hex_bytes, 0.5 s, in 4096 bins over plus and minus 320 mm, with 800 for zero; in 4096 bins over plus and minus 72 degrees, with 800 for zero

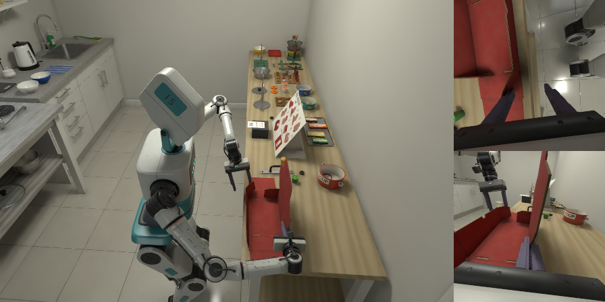R 260 1100 881, 3 31 95, 100 2 -4, 3. L 83 1137 1169, 23 96 -15, -97 24 1, 80. Base. Camera 1166, 0 61 80, 100 0 0

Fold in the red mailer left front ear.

800800800800800800FFD9C574B82B75475D821888800800800
